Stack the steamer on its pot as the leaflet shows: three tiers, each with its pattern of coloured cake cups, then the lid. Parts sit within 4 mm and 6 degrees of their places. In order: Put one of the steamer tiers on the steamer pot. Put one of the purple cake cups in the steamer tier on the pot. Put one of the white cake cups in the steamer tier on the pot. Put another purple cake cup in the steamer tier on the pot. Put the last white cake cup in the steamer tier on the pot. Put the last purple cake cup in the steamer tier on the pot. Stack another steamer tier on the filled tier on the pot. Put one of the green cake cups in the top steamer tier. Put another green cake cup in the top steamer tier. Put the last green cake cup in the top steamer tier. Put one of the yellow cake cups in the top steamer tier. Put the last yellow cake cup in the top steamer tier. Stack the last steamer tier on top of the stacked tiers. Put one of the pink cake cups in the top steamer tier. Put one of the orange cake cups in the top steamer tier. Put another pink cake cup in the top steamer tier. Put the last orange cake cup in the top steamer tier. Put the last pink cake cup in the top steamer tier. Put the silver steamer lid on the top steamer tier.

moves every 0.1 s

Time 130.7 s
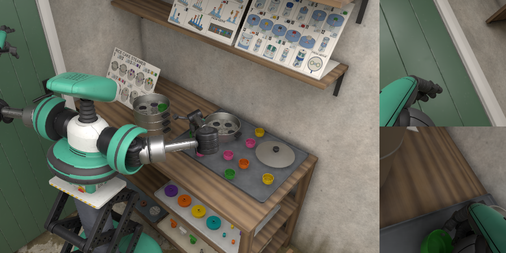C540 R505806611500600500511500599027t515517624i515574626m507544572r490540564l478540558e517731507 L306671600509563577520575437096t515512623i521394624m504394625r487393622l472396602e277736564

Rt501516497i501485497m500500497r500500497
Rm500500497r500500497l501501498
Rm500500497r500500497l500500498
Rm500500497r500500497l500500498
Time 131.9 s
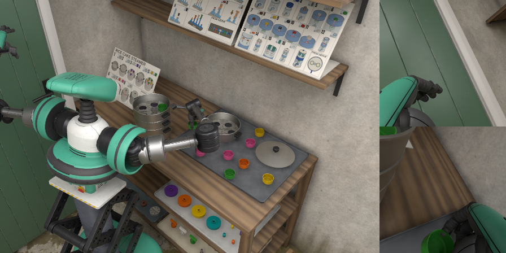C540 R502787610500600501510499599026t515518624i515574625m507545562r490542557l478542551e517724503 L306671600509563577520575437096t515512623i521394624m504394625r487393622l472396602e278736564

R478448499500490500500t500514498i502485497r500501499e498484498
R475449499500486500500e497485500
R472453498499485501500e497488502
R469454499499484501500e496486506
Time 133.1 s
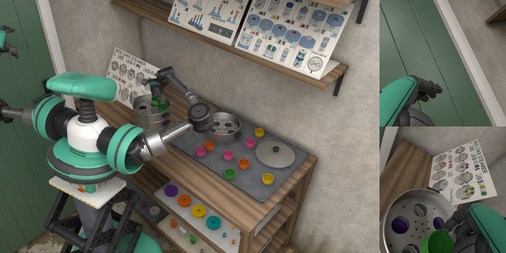C540 R453751611501600500449501586027t515518624i515574625m507545562r490543556l478542551e510711519 L306670600509563577520575437096t515512623i521394624m504394625r487393622l472396602e277736564

R454517506500486501500e489504527
R461511505500488501500e488502524
R476506503500493501500
hold
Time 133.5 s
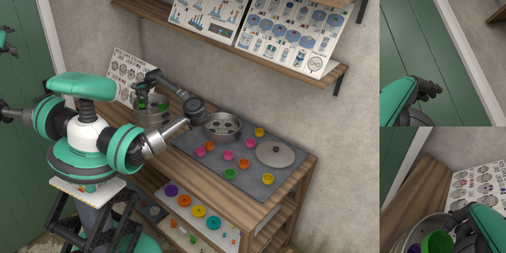C540 R437757613501600499436501577027t515518624i515574625m507545562r490543556l478542551e505712529 L306671600509563577520575437096t515512623i521394624m504394625r487393622l472396602e277736564

hold
hold
hold
Rt502515497
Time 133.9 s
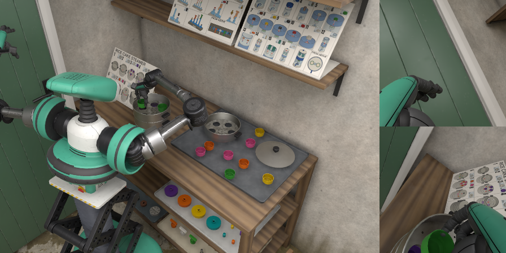C540 R437757613500600500436500577027t515518624i515574625m507545562r490543556l478542551e505712529 L306670600509563577520575437096t515512623i521394624m504394625r487393622l472396602e277736564

R500503499
R501507498
R501514498
R501520499
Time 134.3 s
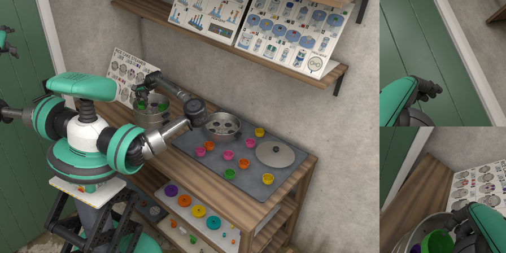C540 R437760612500600500436500577026t515518624i515574625m507545562r490543556l478542551e506713528 L306671600509563577520575437096t515512623i521394624m504394625r487393622l472396602e277736564

R500524500
R500523500
R500519500
R500515500e500502501
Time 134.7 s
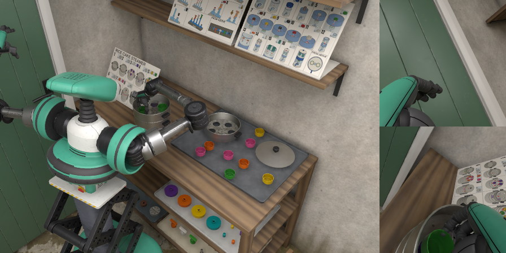C540 R437769613500600499436500577026t515518624i515574625m507545562r490543556l478542551e507717529 L306671600509563577520575437096t515512623i521394624m504394625r487393622l472396602e277736564

R500512499
R500508500
R500506500
hold
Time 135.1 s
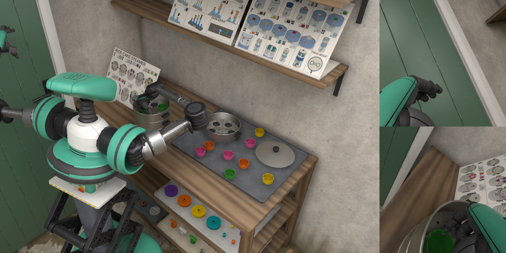C540 R437773613500600500436500577026t515518624i515574625m507545562r490543556l478542551e507718529 L306671600509563577520575437096t515512623i521394624m504394625r487393622l472396602e277736564

hold
Rt500511498i501489498
Rt500504500i500496500
Rt500499500i500501500
Rt500499500i500501500
Rt500499500i500502500
Rt500498500i500502500
Rt500495500i500505500m500499502r500499502l500499501
Rt500495500i500505500m500499506r500497503l500500503
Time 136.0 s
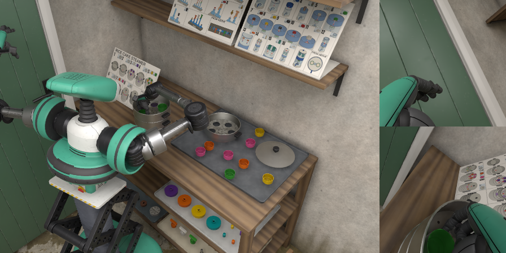C540 R437774612500600500436500577033t515514624i515579625m507545563r490542556l478542551e507718529 L306671600509563577520575437096t515512623i521394624m504394625r487393622l472396602e277736564

Rt500497500r500498506l500499504
Rm500500506l501497504
R500498500m500500506r500500503l501498504
R500488500m500500505r500500502l501499504
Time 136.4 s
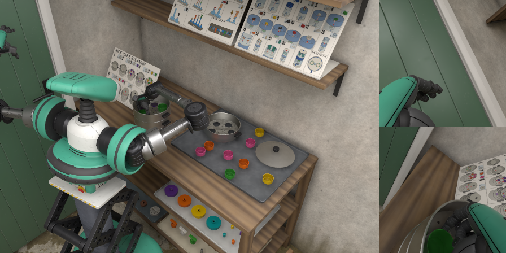C540 R437773612500600499436500577037t515511624i515582625m507544571r490540562l479539556e507718529 L306671600509563577520575437096t515512623i521394624m504394625r487393622l472396602e277736564

R502476499r500500502l500500502
R509466495r500500502l500500502
R518462490t500498500i500503500m500500501r500500502
R532468484500499500500e512494472
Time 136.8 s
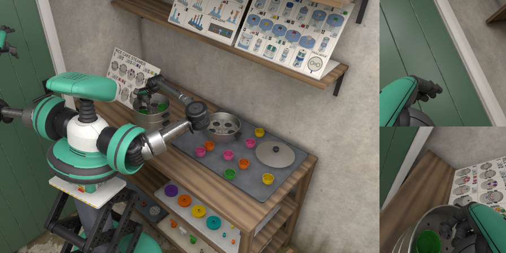C540 R441761611500600500436500577038t515511624i515583625m507544574r490540565l478539559e508715525 L306671600509563577520575437096t515512623i521394624m504394625r487393622l472396602e277736564

R543477478t500498500r500500501e515499464
R549486475499499501500e517507460
R550493474498499501500e515512461
R550499473497498502500e512513462
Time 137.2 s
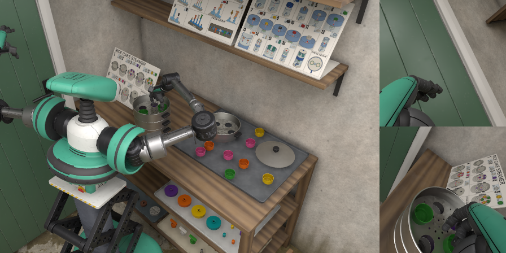C540 R460754601499600500435500576041t515509624i515585625m507544574r490540566l478539560e515717509 L306670600509563577520575437096t515512623i521394624m504394625r487393622l472396602e277736564

R550504473496497503500e510514463
R550509473496497503500e507515466
R549514472496497503500e505515468
R548518472496497503500e502513471
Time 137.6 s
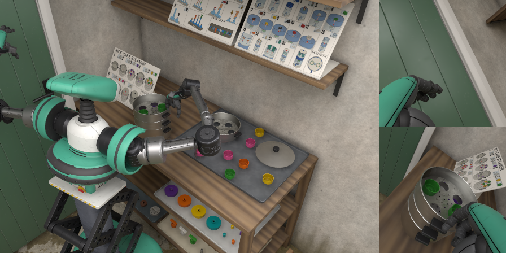C540 R480757589495600496432500573041t515509624i515585625m507544574r490540566l478539560e518723494 L306671600509563577520575437096t515512623i521394624m504394625r487393622l472396602e278736564

R546521472496497503500
R544523472496497503500
R543527472496497503500
R542527472496497503500
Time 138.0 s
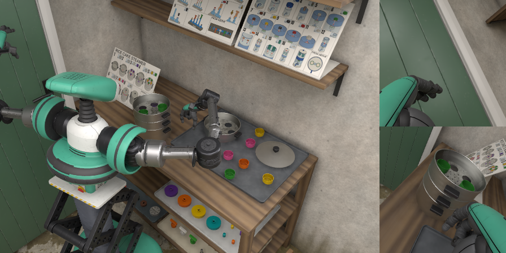C540 R499766577490599491429500571041t515509624i515585625m507544574r490540566l478539560e518728484 L306671599509563577520575437096t515512623i521394624m504394625r487393622l472396602e277736563

R541528472496497503500
R539528471497497503500
R538528470497497503500
R538528469497498502500
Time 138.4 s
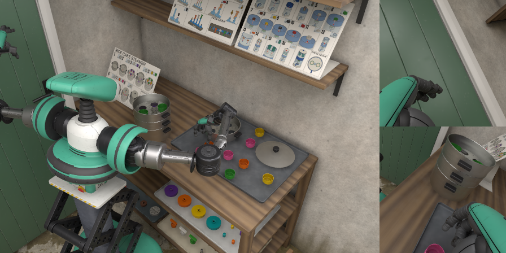C540 R516778565486598486426499568041t515509624i515585625m507544574r490540566l478539560e517732478 L306671600509563577520575437096t515512623i521394624m504394625r487393622l472396602e277736563

R538528468497498501500
R537527467
R537525466
R536522464499500500500
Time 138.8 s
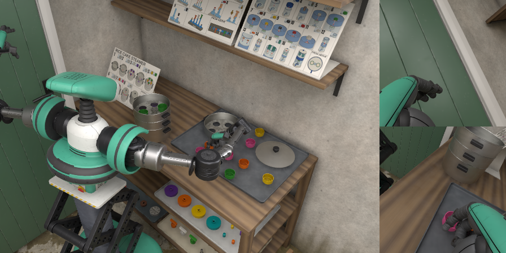C540 R532790551485598484425500566041t515509624i515585625m507544574r490540566l478539560e516734475 L306671600509563577520575437096t515512623i521394624m504394625r487393622l472396602e277736563

R536520463
R533516465
R528512471
R516507483
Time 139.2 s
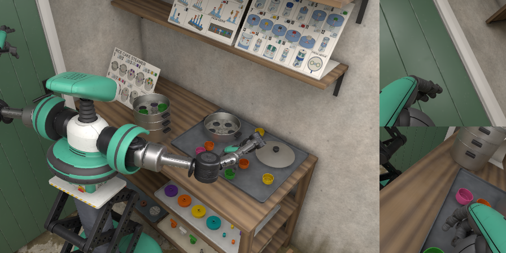C540 R546797537485598484425500567041t515509624i515585625m507544574r490540566l478539560e516736474 L306670600509563577520575437096t515512623i521394624m504394625r487393622l472396602e277736563

R505502494
hold
hold
R502501506
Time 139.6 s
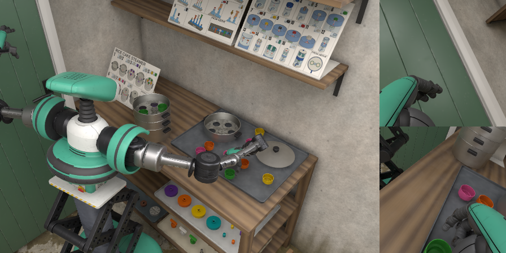C540 R547798535485598483425500566041t515509624i515585625m507544574r490540566l478539560e516736474 L306671600509563577520575437096t515512623i521394624m504394625r487393622l472396602e277736563

R505502510
R504505508
R501508502
R500512499
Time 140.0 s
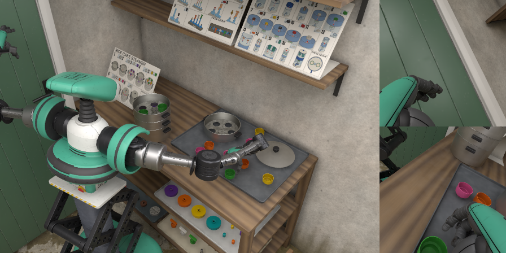C540 R548800538485597483425500566041t515509624i515585625m507544574r490540566l478539560e517737478 L306671600509563577520575437096t515512623i521394624m504394625r487393622l472396602e277736563

R500513500
R500512500
R500510500
R500507500
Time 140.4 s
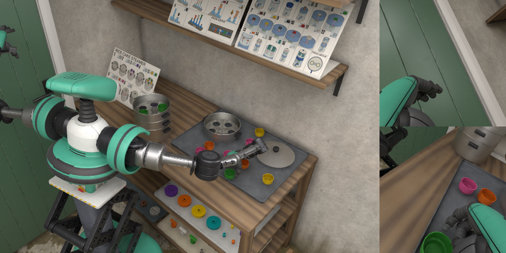C540 R548805538485597483425500566041t515509624i515585625m507544574r490540566l478539560e517738479 L306671600509563577520575437096t515512623i521394624m504394625r487393622l472396602e277736563

R500505500
R500503499
hold
R500500500500500501500
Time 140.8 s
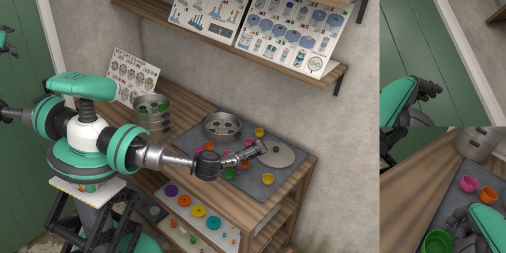C540 R548807538486598483425500566041t515509624i515585625m507544574r490540566l478539560e517739479 L306671600509563577520575437096t515512623i521394624m504394625r487393622l472396602e277736563

Rt500503500i500497500
Rt500505500i500495500
Rt500505500
Rt500504500i500495500
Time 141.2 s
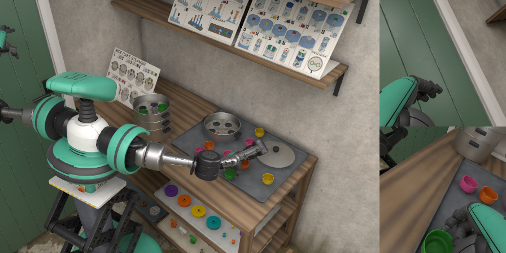C540 R548807538485597483425500566034t515513624i515581625m507544574r490540566l478539560e517739480 L306671600509563577520575437096t515512623i521394624m504394625r487393622l472396602e277736563

Rt500503500i500495500
Rt500503500i500495500
Rt500504500i500495500
Rt500501500i500498500
Rt500506499i501494499m500500499r500500499l500500499
Rt501511499i502488498m500500497r500500497l501500497
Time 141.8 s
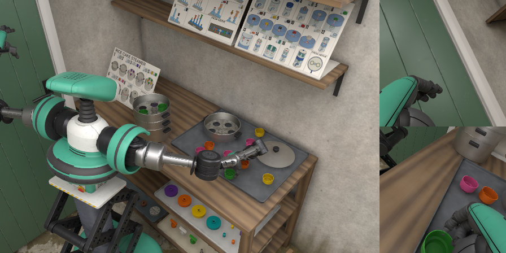C540 R548807538485597483425500566029t515516624i515575625m507544574r490540565l478539559e517739480 L306671600509563577520575437096t515512623i521394624m504394625r487393622l472396602e277736563

Rt501514498i502486497
Rm500500497r500500497l501501497
Rt501515497i501485497m500500497r500500497
Rm500500497r500500497l500500498
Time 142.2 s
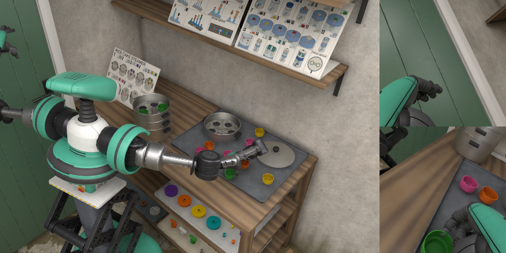C540 R548807538485597483425500566027t515517624i515573625m507544570r491540561l479540556e517739480 L306671600509563577520575437096t515512623i521394624m504394625r487393622l472396602e277736563

Rt501515498m500500497r500500497l500500498
R500498500
R500488500m500500497r500501498l500501498
R499476502
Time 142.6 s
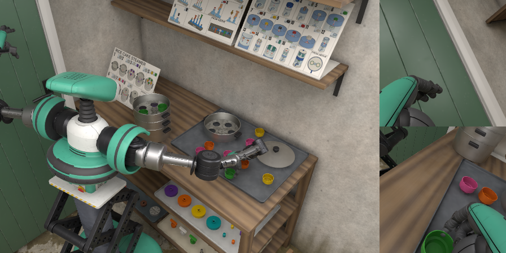C540 R548805538485597483425500566026t515517624i515573625m507544567r491540558l479540553e517738479 L306671600509563577520575437096t515512623i521394624m504394625r487393622l472396602e277736563

R498468509500505499500m500500497r499501498l500501498
R496465519500511499500
R493468529500515500500
R491471536500518500500m500501499r500502499l500501499
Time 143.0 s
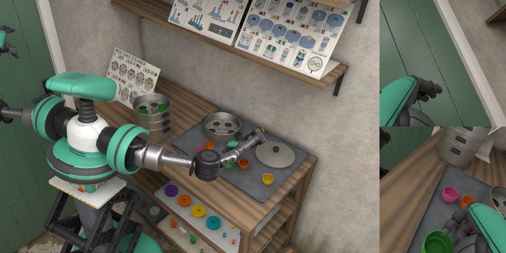C540 R547791545483597485435500576026t515517624i515573625m507544564r490541557l478541552e516735477 L306670600509563577520575437096t515512623i521394624m504394625r487393622l472396602e277736563

R489473539500520500500
R487474538500520500500
R485474538500520500500
R484474538501520499500
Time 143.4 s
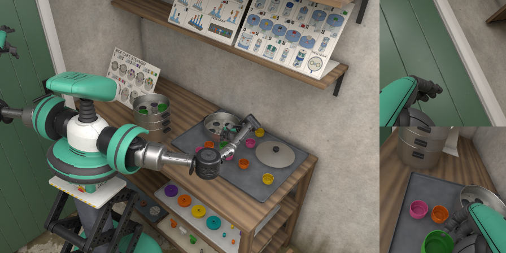C540 R541780561479597490459500591027t515517624i515574625m507545563r490543556l478542551e516734477 L306671600509563577520575437096t515512623i521394624m504394625r487393622l472396602e277736563

R482474537501520499500
R481475536500520499500e501492503
R479476536500520500500e501491505
R478477536501520500500
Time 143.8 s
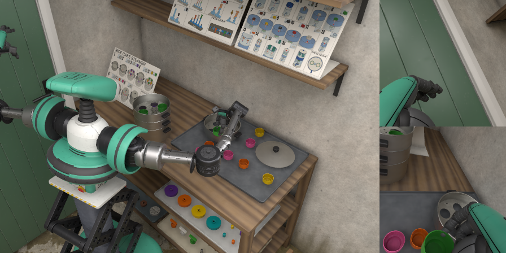C540 R533769577478597497486500599027t515517624i515574625m507545563r490543556l478542551e517731478 L306670600509563577520575437096t515512623i521394624m504394625r487393622l472396602e277736563

R475478535501520499500
R474478534501520499500
R472479533500521500500
R470480533500521500500
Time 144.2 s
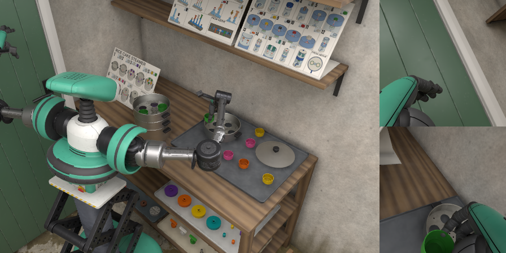C540 R522760592478597503515500599027t515517624i515573625m507545563r490543556l478542551e518728483 L306671600509563577520575437096t515512623i521394624m504394625r487393622l472396602e277736563

R467481532501520499500
R466483531501520499500e500486525
R464485530501520500500e498483530
R463487529500520500500
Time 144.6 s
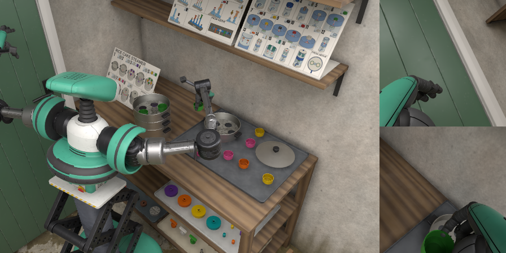C540 R508753605480597510543500590027t515517624i515573625m507545563r490543556l478542551e518723494 L306671600509563577520575437096t515512623i521394624m504394625r487393622l472396602e277736563

R461490527500520500500
R459492526501521500500
R458494525501521500500
R457496524500520500500e482482545
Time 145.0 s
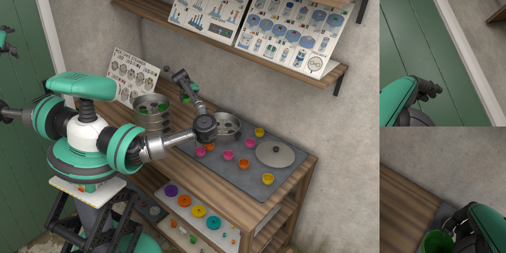C540 R491750616483597515567500574027t515517624i515573625m507545563r490543556l478542551e514717511 L306671600509563577520575437096t515512623i521394624m504394625r487393622l472396602e277736563

R456499523500520500500e478481546
R456501522500520499500
R456504521500520499500
R455507520501520500500
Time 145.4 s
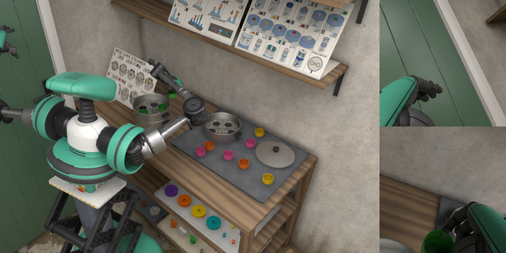C540 R473750626489598519585500552027t515517624i515573625m507545563r490543556l478542551e504711531 L306671600509563577520575437096t515512623i521394624m504394625r487393622l472396602e277736563

R456509520501520500500e460495545
R457511519500519500500e456497543
R459512518500518500500e455500539
R464512515500516500500
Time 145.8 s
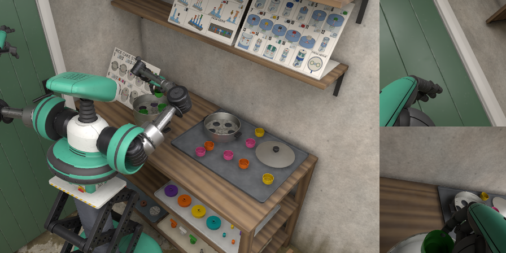C540 R455755634494598521597500526027t515517624i515573625m507545563r490543556l478542551e486710549 L306671600509563577520575437096t515512623i521394624m504394625r487393622l472396602e277736564

R478507509501510499500
R492503503
hold
hold
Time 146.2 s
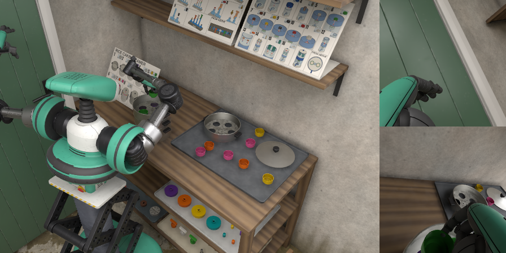C540 R450757637497597523599499517027t515517624i515573625m507545563r490543556l478542551e479711554 L306671600509563577520575437096t515512623i521394624m504394625r487393622l472396602e277736563

hold
hold
R500504499
R500510498
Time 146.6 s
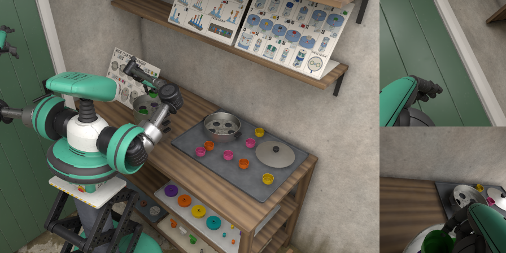C540 R450758637497597523598499517027t515517624i515573625m507545563r490543556l478542551e480711554 L306671600509563577520575437096t515512623i521394624m504394625r487393622l472396602e277736563

R500518498
R500523499
R500524500
R500521500
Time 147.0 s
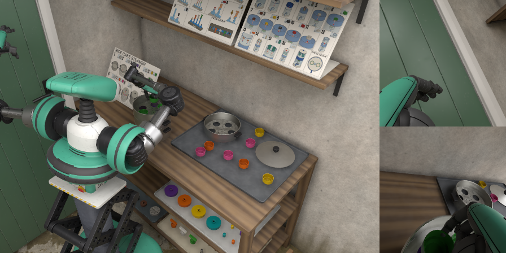C540 R450766636497597523598499517027t515517624i515573625m507545563r490543556l478542551e481716555 L306671600509563577520575437096t515512623i521394624m504394625r487393622l472396602e277736563

R500517500
R500513499
R500510499
R500507500
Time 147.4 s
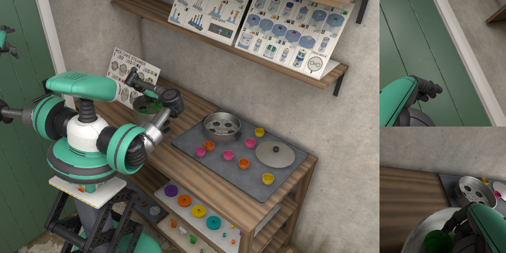C540 R450773636497597522598499517027t515518624i515573625m507545563r490543556l478542551e481719555 L306671600509563577520575437096t515512623i521394624m504394625r487393622l472396602e277736563

R500504500
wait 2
Rt500511498i501490498
Rt500504500i501496500
Rt500499500i500501500
Rt500499500i500501500
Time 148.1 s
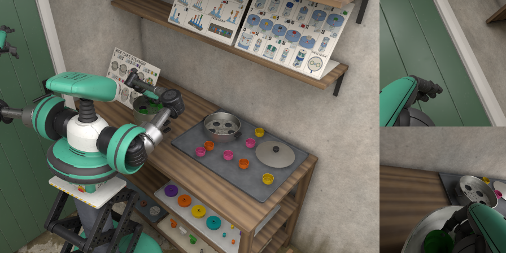C540 R450774636497597523598499517029t515516625i515575625m507545563r490543556l478542551e481719555 L306671600509563577520575437096t515512623i521394624m504394625r487393622l472396602e277736563

Rt500498500i500501500
Rt500498500i500502500
Rt500495500i500506500m500500502r500499502l500499501
Ri500506500m500499505r500497503l500500503
Rt500498500m500500506r500498506l500499504
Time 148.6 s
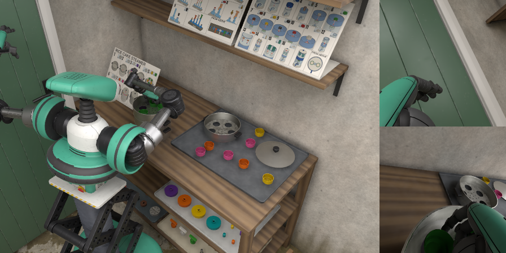C540 R450774636497597522598499517037t515511625i515581625m507544567r490540558l478542553e481719555 L306671600509563577520575437096t515512623i521394624m504394625r487393622l472396602e277736563

Rm500500506l501498506
R500497500m500500505r500500503e498494500
R500488500m500499504r500500502l500500502
R502477499r500500502l500500502
